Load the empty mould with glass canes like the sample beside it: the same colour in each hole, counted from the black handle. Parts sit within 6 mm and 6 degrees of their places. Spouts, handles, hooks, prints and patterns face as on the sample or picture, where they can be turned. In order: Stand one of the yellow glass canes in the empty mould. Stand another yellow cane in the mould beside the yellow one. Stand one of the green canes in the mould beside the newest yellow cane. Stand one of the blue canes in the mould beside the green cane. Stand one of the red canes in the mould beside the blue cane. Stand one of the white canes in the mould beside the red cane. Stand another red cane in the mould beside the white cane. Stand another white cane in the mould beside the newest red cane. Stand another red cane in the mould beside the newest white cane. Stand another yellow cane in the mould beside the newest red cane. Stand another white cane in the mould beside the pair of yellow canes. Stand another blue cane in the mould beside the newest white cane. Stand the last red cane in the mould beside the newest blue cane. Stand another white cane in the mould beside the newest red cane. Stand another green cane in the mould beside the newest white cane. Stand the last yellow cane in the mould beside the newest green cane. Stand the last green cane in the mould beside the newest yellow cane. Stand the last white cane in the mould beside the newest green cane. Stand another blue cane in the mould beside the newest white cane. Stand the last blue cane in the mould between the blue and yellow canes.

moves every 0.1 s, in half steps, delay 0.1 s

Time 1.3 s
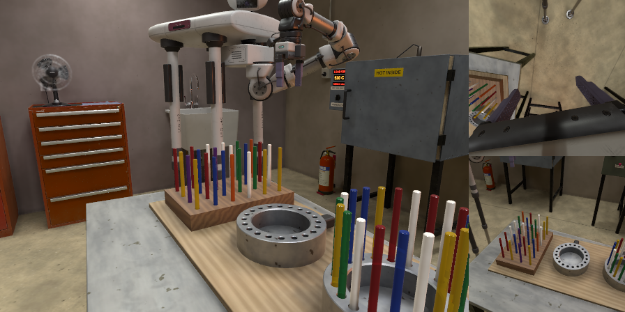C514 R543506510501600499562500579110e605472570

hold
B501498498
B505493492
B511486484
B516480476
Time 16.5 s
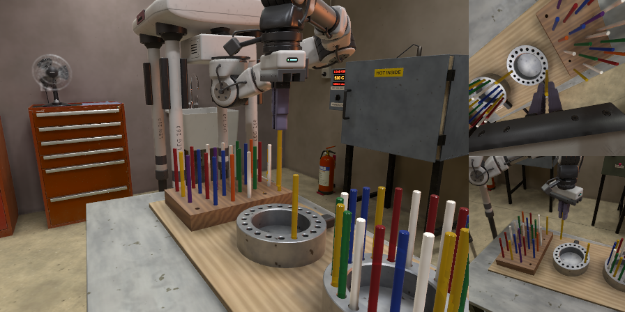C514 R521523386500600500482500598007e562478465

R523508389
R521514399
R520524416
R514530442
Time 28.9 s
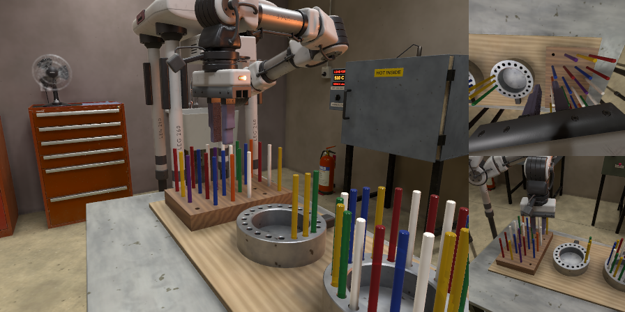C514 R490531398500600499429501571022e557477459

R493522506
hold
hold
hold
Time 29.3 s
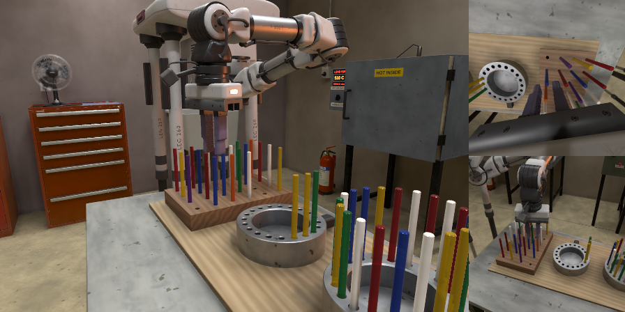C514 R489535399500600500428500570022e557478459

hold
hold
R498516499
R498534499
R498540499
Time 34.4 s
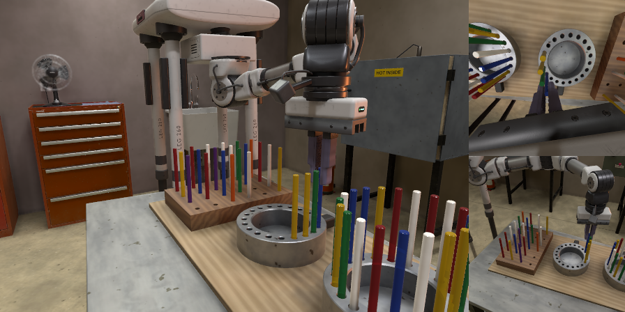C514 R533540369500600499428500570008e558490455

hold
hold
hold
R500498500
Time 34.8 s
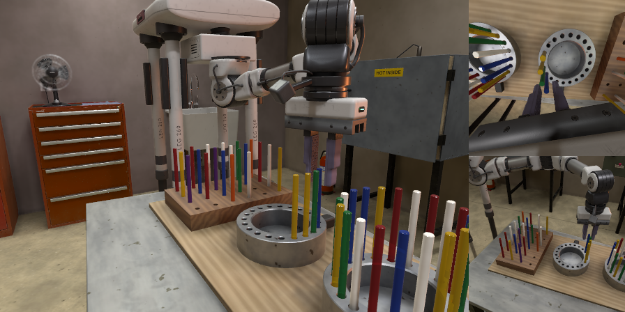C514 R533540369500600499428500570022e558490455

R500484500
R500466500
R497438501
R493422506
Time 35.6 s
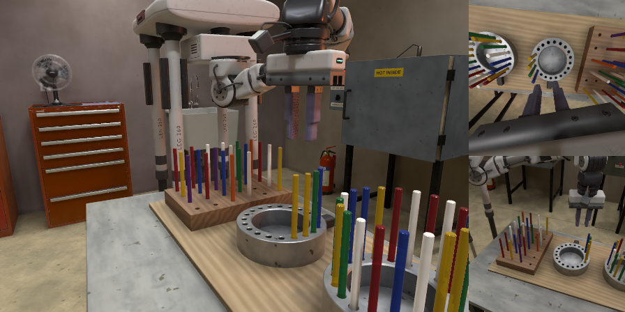C514 R522524378500600499425501566022e558480459

R416512566502482501500
R417512567502482501500
R417512567502484501500
R417512567502484501500
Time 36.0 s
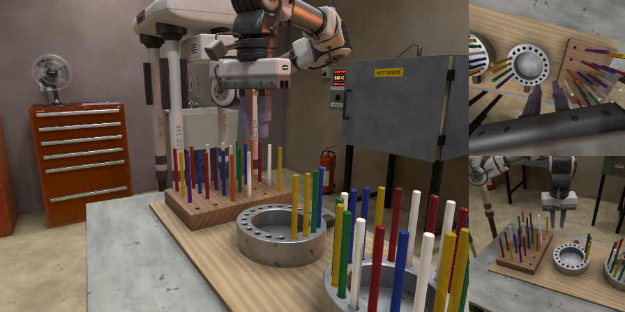C514 R504526392501600499417501556022e560477462

R418514565501482503500e495494497
R422514563500484500500e496518485
R433522552500488500500e496526480
R449530538502490501500
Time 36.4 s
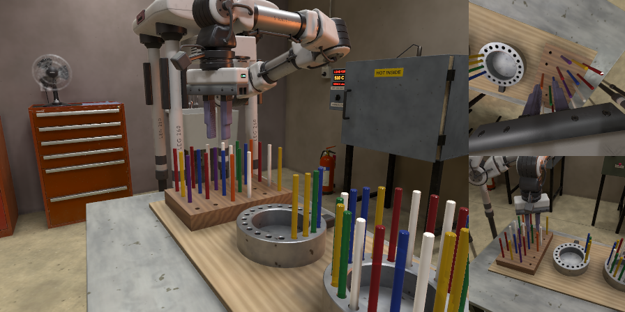C514 R487530405501600499412501547022e559479460

R472532522502494501500
R489526510
R498514504
hold
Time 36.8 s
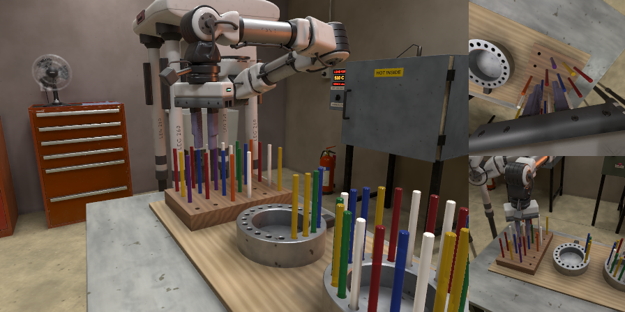C514 R484535408500600499410500544022e558481459

hold
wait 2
R499518497
R499534497
R500538500
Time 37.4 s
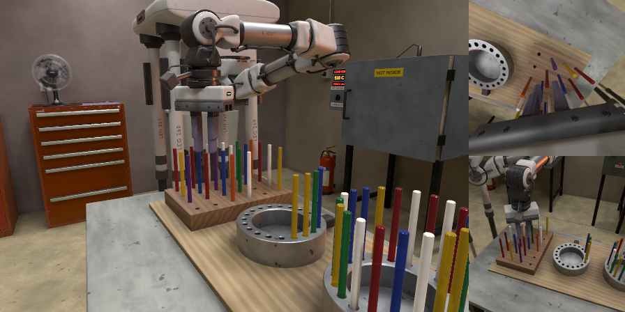C514 R484539408500600499410500544022e558482458

R500532500
R500520500
hold
hold
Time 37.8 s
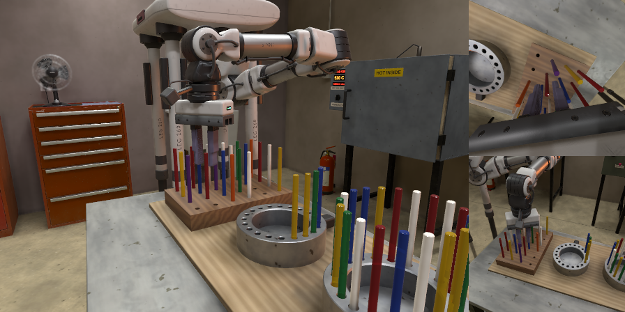C514 R484543408500600499410500544022e559484458

R502500501500500500478
hold
R500500500
hold
hold
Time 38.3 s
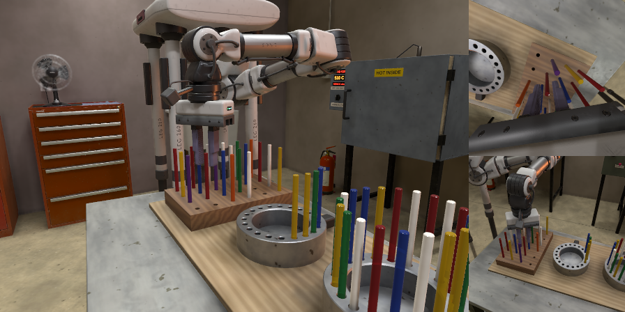C514 R484543408500600499410500545016e559484458

hold
R500496500
R500482500
R500462500
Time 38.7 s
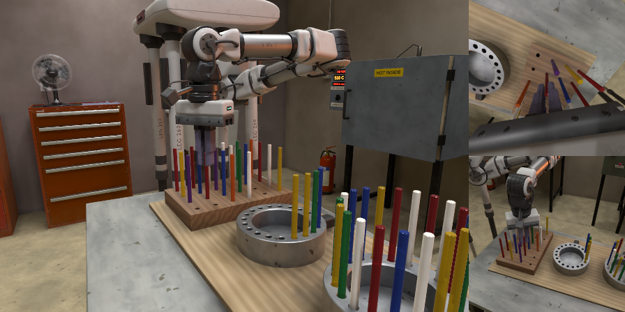C514 R484542408500600499410500545007e559483458

R500432500
R501406498
R501392498
R506390496
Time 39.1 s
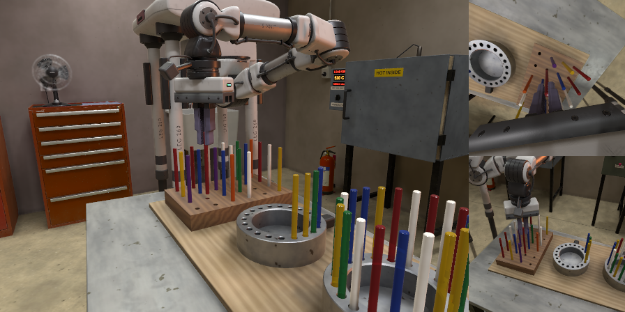C514 R484526408500600499410500544007e557475460

R526400483
R549420466
R572458450
R585496441
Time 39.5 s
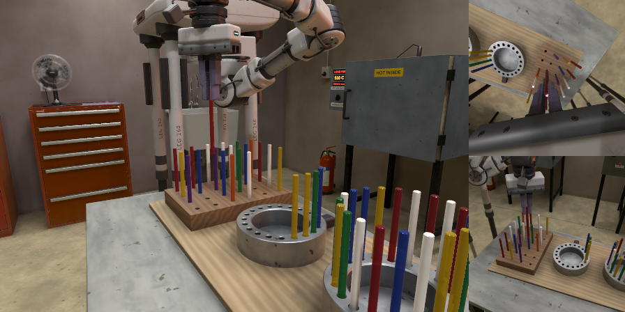C514 R491507403500600500410500545007e556470463

R592524437
R591536439
R588544440498500499500
R586546439
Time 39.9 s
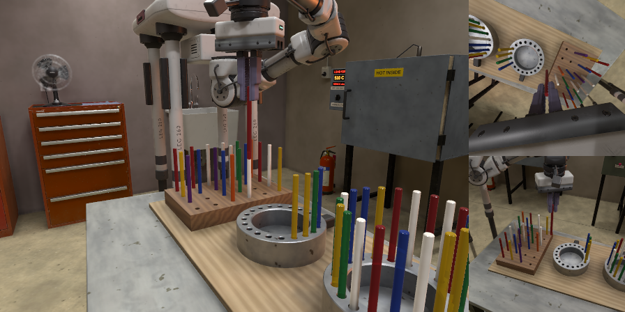C514 R510511390500600500410500544007e559476462

R585548441
R582548444
R570550451
R551552462
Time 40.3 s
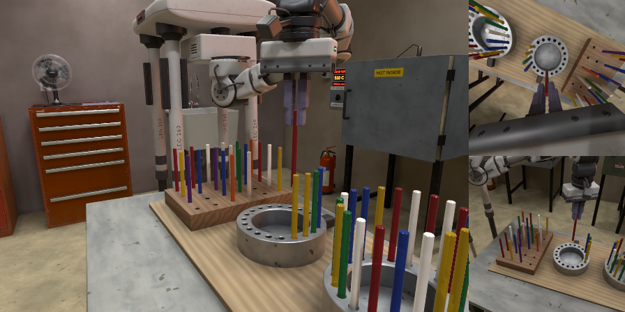C514 R528522378500600500410500544007e560483460

R528544478
R511532490
R501516498
R500506500
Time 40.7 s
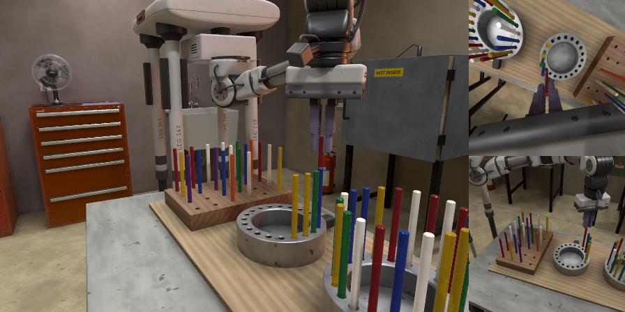C514 R534530373500600500410500544007e560487459

hold
hold
hold
R500506500
R500512500
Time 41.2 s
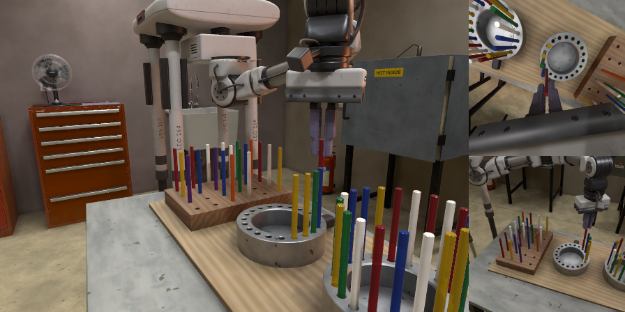C514 R534531373500600499410500544007e560487459

R500516500
R500520500
R500528500
R500534500
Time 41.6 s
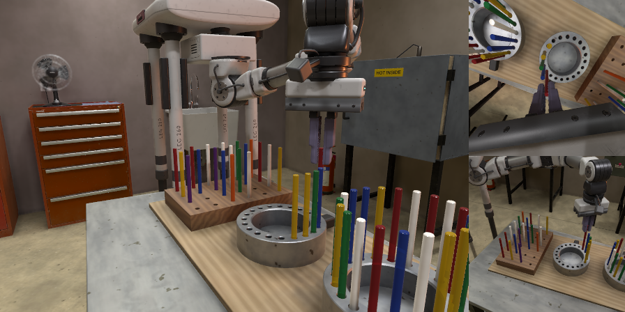C514 R534535373500600499410500544007e561489459

R500532500
R500524500
R500514500
hold
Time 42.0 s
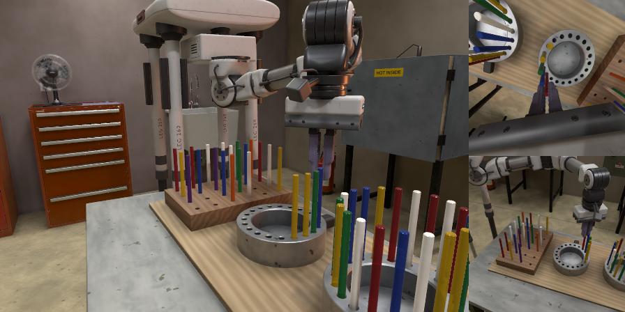C514 R534541373500600499410500544007e562492459

hold
R500500500500500500515
hold
hold
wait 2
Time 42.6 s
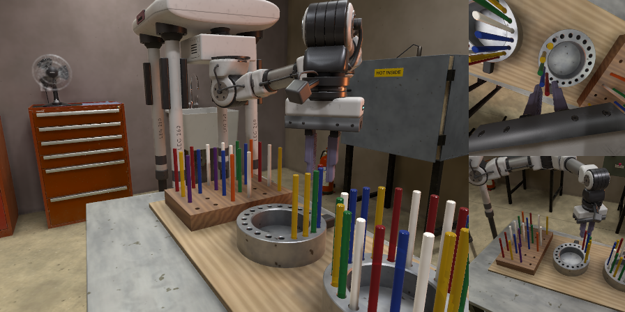C514 R534541373500600499410500544022e562492459

hold
R500498500
R500486500
R500470500
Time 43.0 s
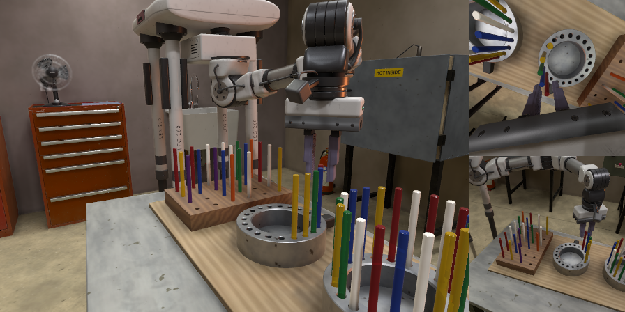C514 R534539373500600499410500544022e562491459

R499444502
R495426506
R478428527500496500500
R461444550500490500500e512474526
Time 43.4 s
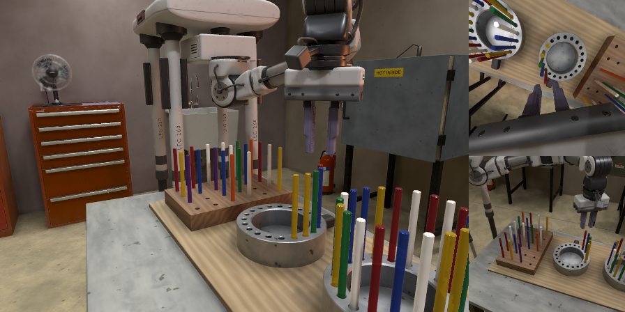C514 R532526376500600499410500543022e561484460

R448472568500484500500
R443500575500482500500
R439516577502480501500
R439522577502478501500
